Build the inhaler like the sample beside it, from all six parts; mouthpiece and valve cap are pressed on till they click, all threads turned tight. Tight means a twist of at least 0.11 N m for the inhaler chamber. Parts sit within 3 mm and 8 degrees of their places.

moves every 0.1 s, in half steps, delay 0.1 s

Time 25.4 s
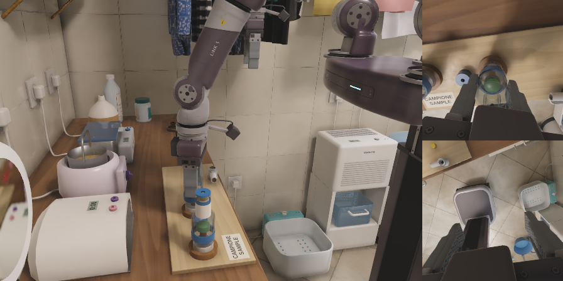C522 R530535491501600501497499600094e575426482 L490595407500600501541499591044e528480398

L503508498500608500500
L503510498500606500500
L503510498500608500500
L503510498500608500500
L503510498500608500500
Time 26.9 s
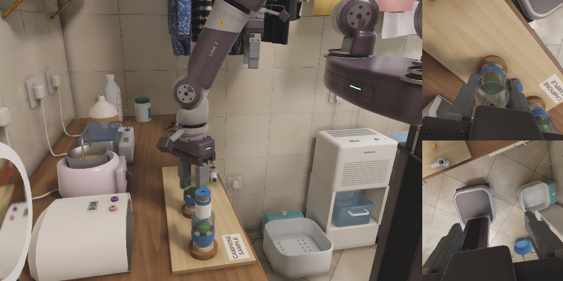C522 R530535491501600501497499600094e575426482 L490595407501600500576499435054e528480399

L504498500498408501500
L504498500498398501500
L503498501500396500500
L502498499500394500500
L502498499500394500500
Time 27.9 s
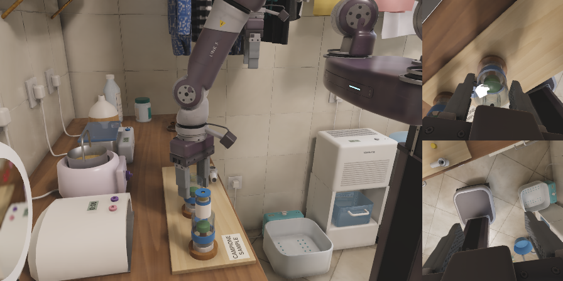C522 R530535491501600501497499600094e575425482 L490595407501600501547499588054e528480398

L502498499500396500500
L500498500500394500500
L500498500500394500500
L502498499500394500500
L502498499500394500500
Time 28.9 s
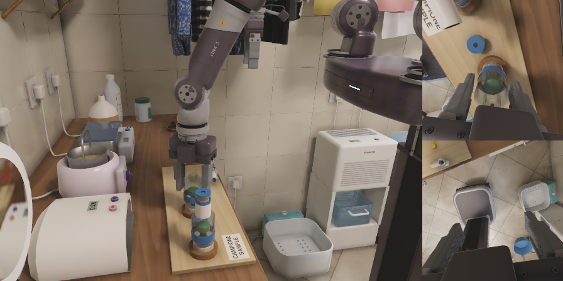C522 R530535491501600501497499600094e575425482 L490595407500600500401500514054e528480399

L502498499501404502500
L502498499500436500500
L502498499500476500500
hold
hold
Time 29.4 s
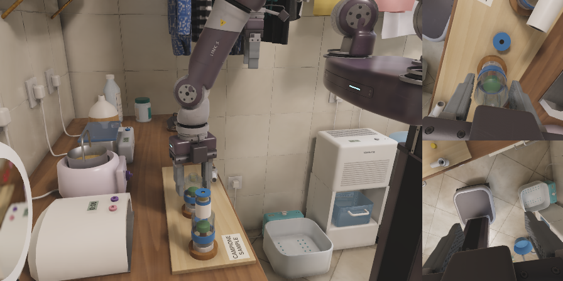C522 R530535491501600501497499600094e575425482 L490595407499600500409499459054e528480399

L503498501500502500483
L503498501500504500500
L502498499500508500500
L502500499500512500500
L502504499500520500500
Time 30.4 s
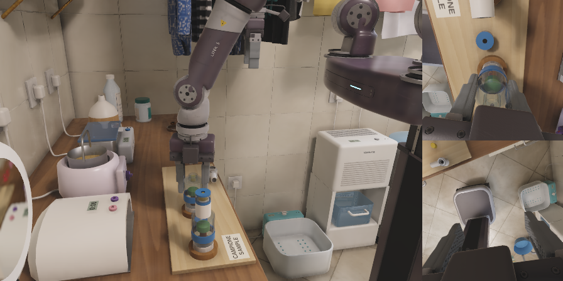C522 R530535491501600501497499600094e575426482 L490595408500600500403500525044e528481399

L503510498501608502500
L502510499500608500500
L502508499500608500500
L502508499500608500500
L502508499500608500500
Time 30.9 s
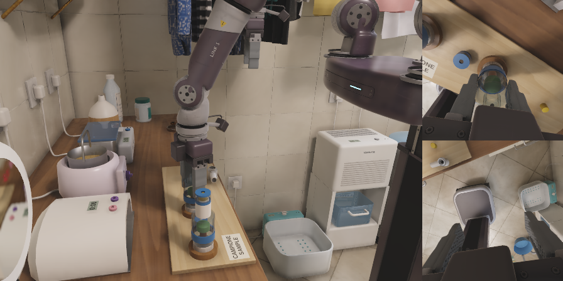C522 R530535491501600501497499600094e575426482 L490595407500600501466499594044e528481398

L502510499500606500500
L503510498501608502500
L504510500503608501500
L503508501500606500500
L503510501500608500500
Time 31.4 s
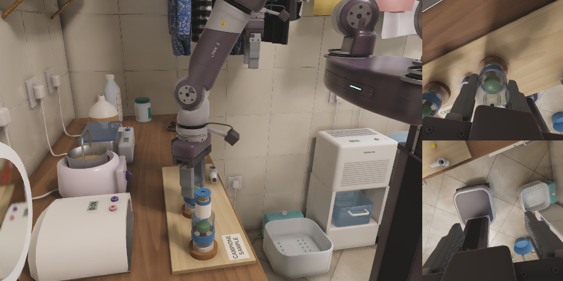C522 R530535490501600501497499600094e575426482 L490595407500600500565500576044e528481399

L504510500500608500500
L503510498502608499500
L503508498502608499500
L504510500500608500500
L504510500500608500500
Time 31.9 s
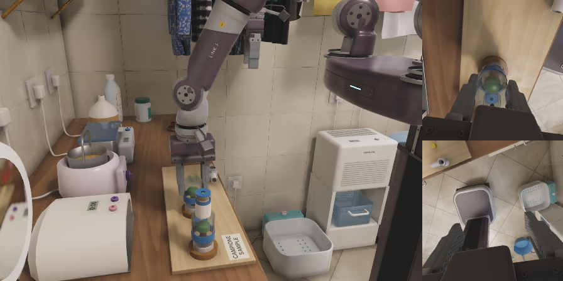C522 R530535491501600501497499600094e575426482 L490596407501600500600499499044e528481399

L504510500500608500500
L503510498500602500500
L503508498500566500500
hold
hold
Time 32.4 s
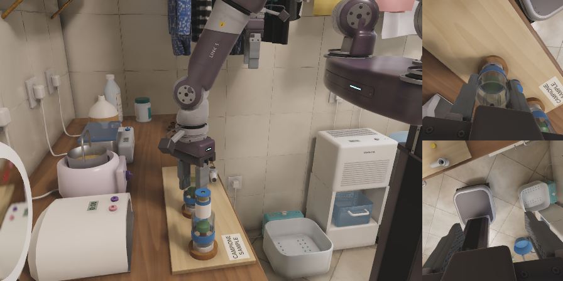C522 R530535491501600501497499600094e575426482 L490596407500600500571500430044e528481399

hold
L502500499500484500510
L503500498500464500500
L503500498500434500500
L504500500500408500500
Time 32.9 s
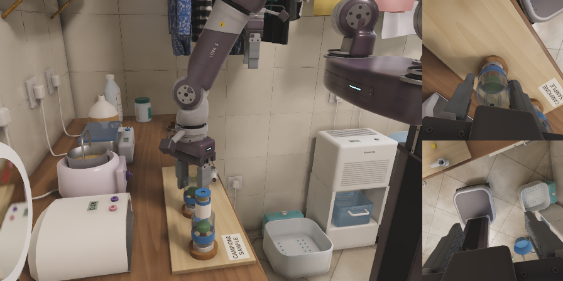C522 R529535491501600501497499600094e575426482 L490596407501600500582499443054e528481399

L504498500500396500500
L503498501500394500500
L502498499500392500500
L502500499500390500500
L502500499500392500500
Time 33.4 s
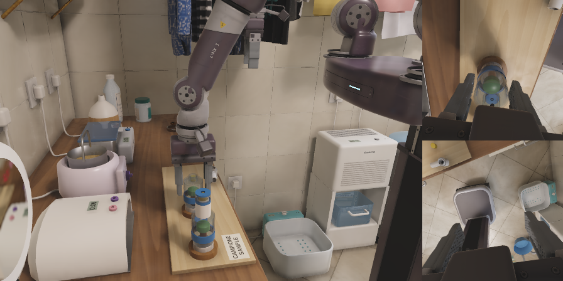C522 R530535491501600501497499600094e575425482 L490596407501600500590499544054e528481399

L502498499500394500500
L502498499500392500500
L502498499500392500500
L502498499500390500500
L500498500500392500500
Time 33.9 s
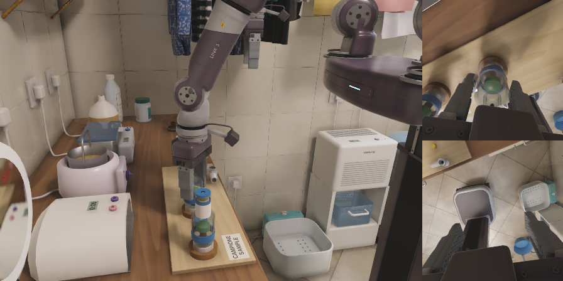C522 R530535491501600501497499600094e575425482 L490596407500600500524499597054e528481398

L502498499500394500500
L502498499500394500500
L502498499501392502500
L502500499501390502500
L502500499500392500500
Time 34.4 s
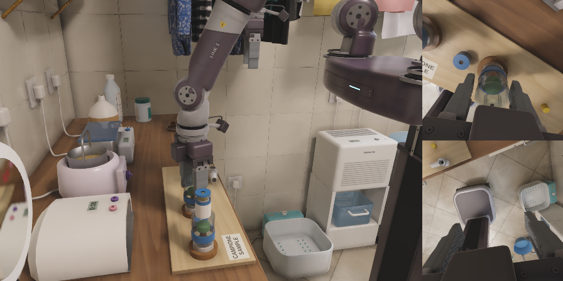C522 R530535491501600501497499600094e575425482 L490596407499600500433499574054e529481398

L502498499500392500500
L500498500500394500500
L502498499500392500500
L502498499500390500500
L502498499500392500500
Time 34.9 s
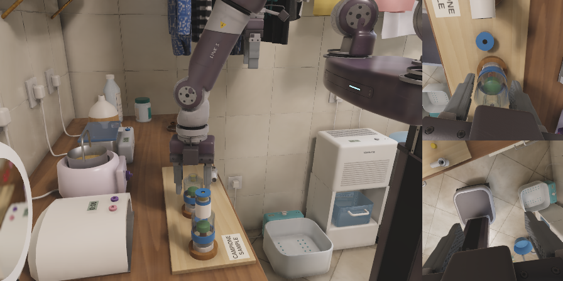C522 R530535491501600501497499600094e575425482 L490596407500600500401500485054e529481399

L502498499500392500500
L502498499498400501500
L503498501498436501500
L503498501501476502500
hold
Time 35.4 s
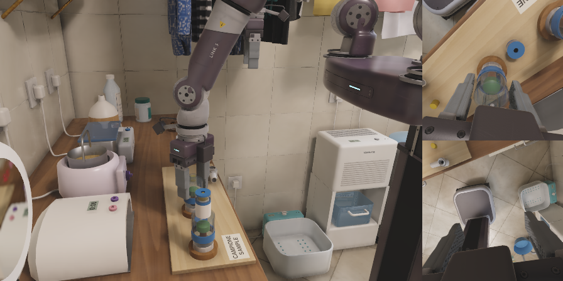C522 R530535491501600501497499600094e575425482 L490596407500600499440499420054e529481399

L502500499500500500500
hold
L502498499
L502498499500502500483
L502498499500504500500
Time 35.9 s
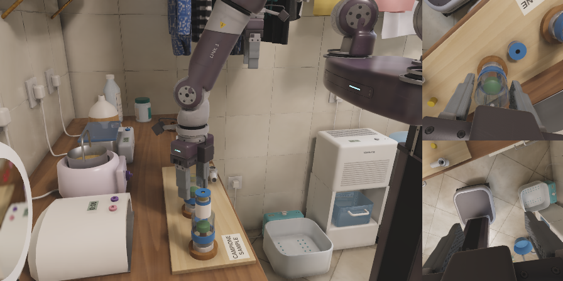C522 R530535491501600501497499600094e575425482 L490596407500600499440499420054e529481399

L502498499500506500500
L502498499500512500500
L502504499500522500500
L502510499501552502492
L502514499501584502500
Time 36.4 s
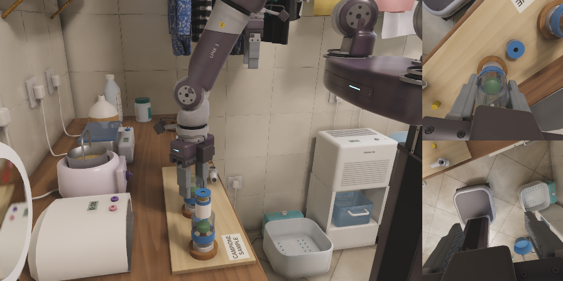C522 R530535491501600501497499600094e575425482 L490596407500600499430499429044e528481399

L502516499500602500500
L502516499500606500500
L502516499500606500500
L503516498500604500500
L503516498500604500500
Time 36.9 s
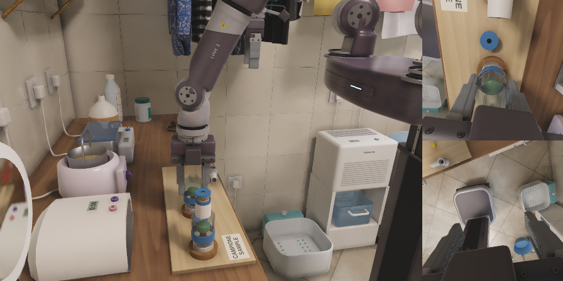C522 R530535491501600501497499600094e575426482 L490596407499600500402499521044e528482399

L503516498502604499500
L503516498500606500500
L504518500500606500500
L504516500500606500500
L503516498500606500500
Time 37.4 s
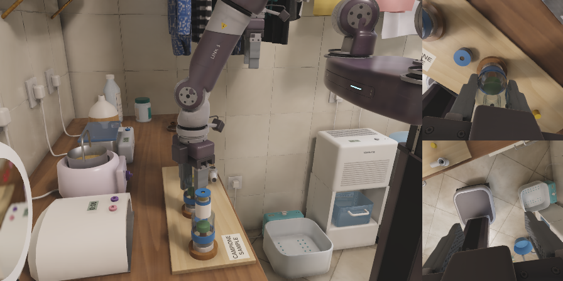C522 R530535491501600501497499600094e575426482 L490596408499600500461499592044e528482399

L503516498500604500500
L503518498500606500500
L503518498500608500500
L503516498500606500500
L503516498499606498500
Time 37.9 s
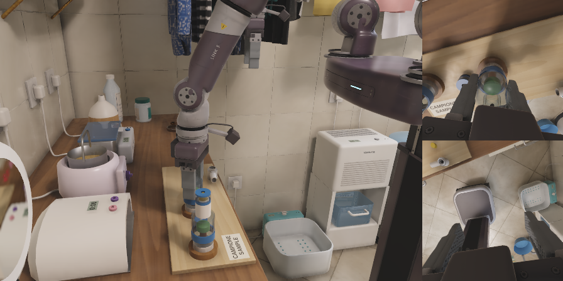C522 R530535491501600501497499600094e575426482 L490596408500600501544499590044e528482398

L503516498499606498500
L503516498500606500500
L503516498500600500500
L503516498500576500500
L503516498500550500500
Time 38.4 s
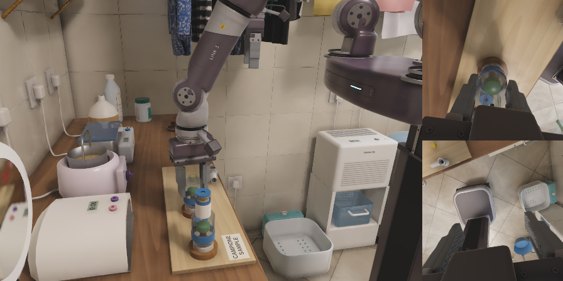C522 R530535491501600501497499600094e575426482 L490596408501600500599499516044e528482399

L503516498500538500500
L503516498500534500500
L499500498500498500500
hold
hold
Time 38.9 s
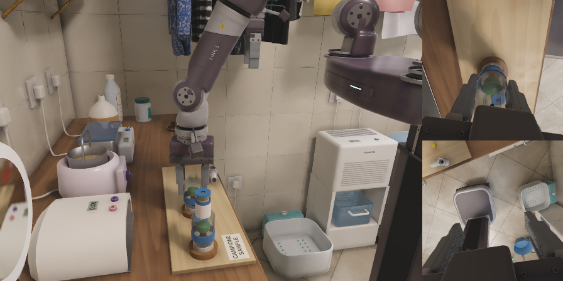C522 R530535491501600501497499600094e575426482 L490596408501600500600499502044e528482399

hold
hold
L500500500501500502514
hold
hold
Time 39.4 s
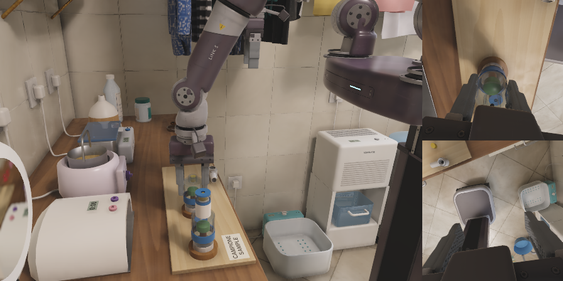C522 R530535491501600501497499600094e575426482 L489596408501600501600499503057e528482399

L502500499
hold
L505490509498504501500
L509478523498508501500
L515476549500510500500
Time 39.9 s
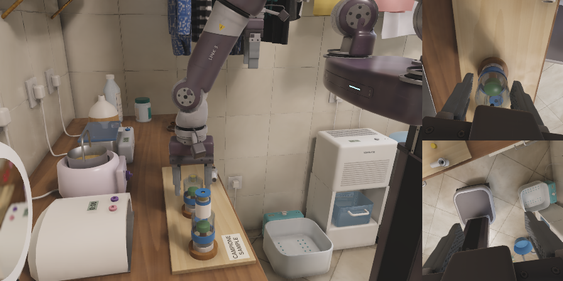C522 R530535490501600501497499600094e575425482 L490595409501600500600499501058e529480400

L521478573500512500500
L528486588501512502500
L528492592501512502500
L528500592502512499500
L526506589502514499500
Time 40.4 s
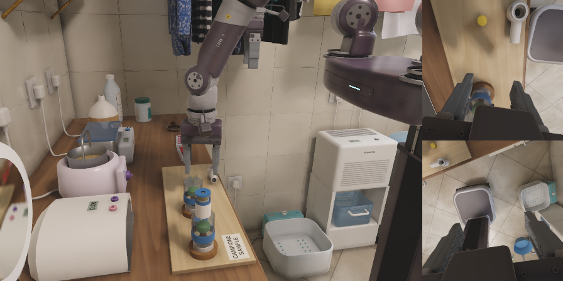C522 R530535491501600501497499600094e575425482 L495592430500600500600500491058e534479414

L525514583503514501500
L523518577501512502500
L519522556501512502500
L512524537503512501500
L506518518
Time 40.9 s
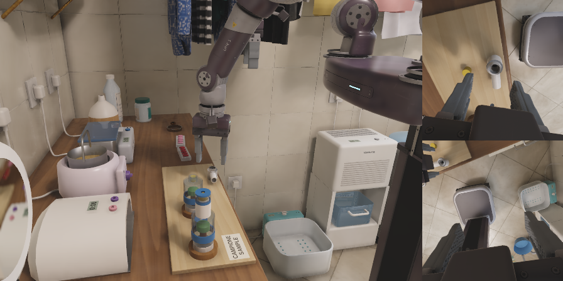C522 R530535491501600501497499600094e575425482 L501596449499600500598501479058e538485425

hold
L502500499500500500500
hold
hold
L502508499500500500478
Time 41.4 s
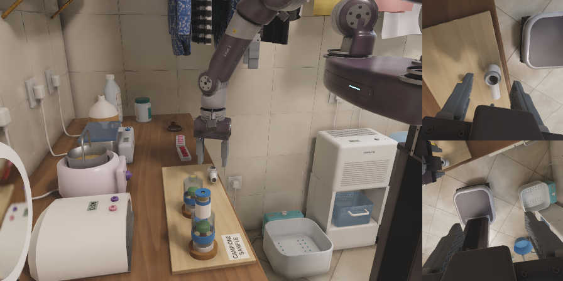C522 R530535491501600501497499600094e575425482 L501598450500600500597500477058e538487425

L501518497502500499500
L501518497
L501512497
L502506499
hold
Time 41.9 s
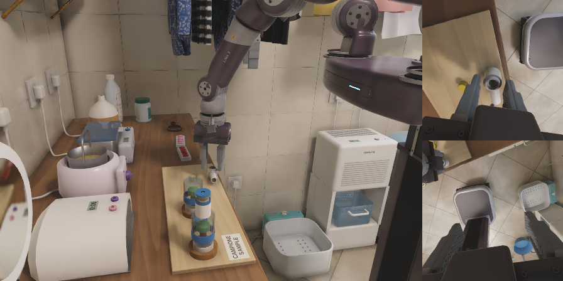C522 R529535491501600501497499600094e575425482 L501602450500600501597500477036e537490425

hold
hold
L501498497500500500477
hold
hold
hold
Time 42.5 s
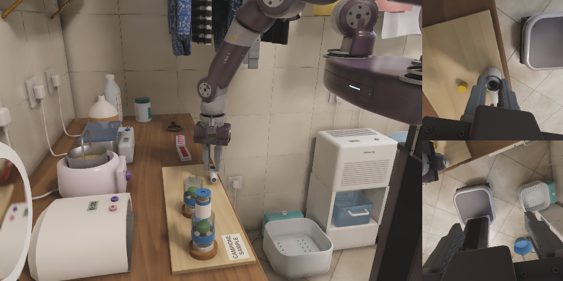C522 R530535491501600501497499600094e575426482 L501602450500600501597500477021e537490425

L502496499500494500500
L502490499500482500500
L502482496500472500490
L501476495500466500500
L501472495500462500500
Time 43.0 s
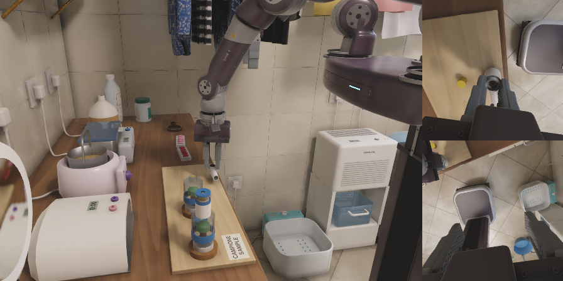C522 R530535491501600501497499600094e575426482 L501599450500600501600500495021e537487425

L500472493500460500500
L499472491500460500500
L498472489500462500500
L499474487500462500500
L498474485500462500500
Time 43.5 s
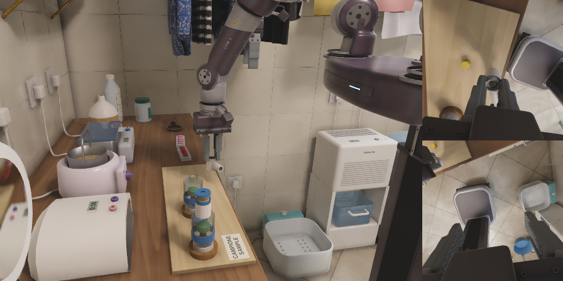C522 R530535491501600501497499600094e575426482 L500592448500600501594500533021e538481423

L500476484500462500500
L498476485500462500500
L497476483500460500500
L498478480499462498500
L497478479500462500500
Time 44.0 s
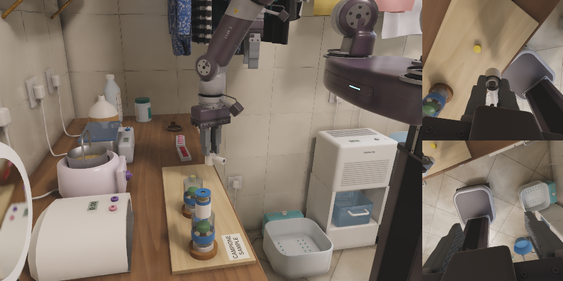C522 R530535491501600501497499600094e575426482 L499587444500600501579500561021e538476420

L497480479500462500500
L497482479500462500500
L496482477500460500500
L496482477500460500500
L496482477500462500500
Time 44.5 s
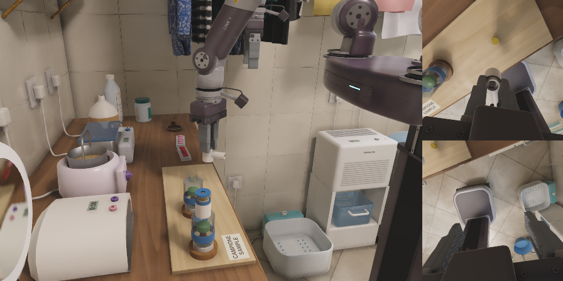C522 R530535491501600501497499600094e575426482 L498582438499600501552500585021e538471416

L496484477499462498500
L495484475499462498500
L495486475500462500500
L497488474498462501500
L497488474498462501500
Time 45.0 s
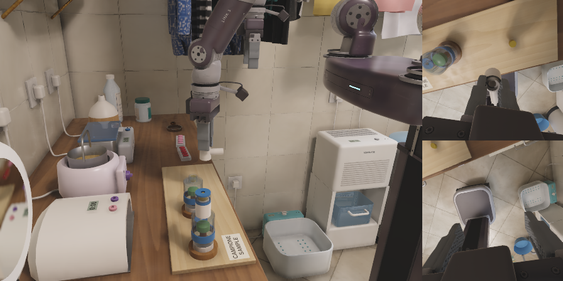C522 R530535491501600501497499600094e575426482 L496579432500600500520500598021e538468413

L495488475500462500500
L497488474500462500500
L496490472500462500500
L496490472500460500500
L494492473500460500500
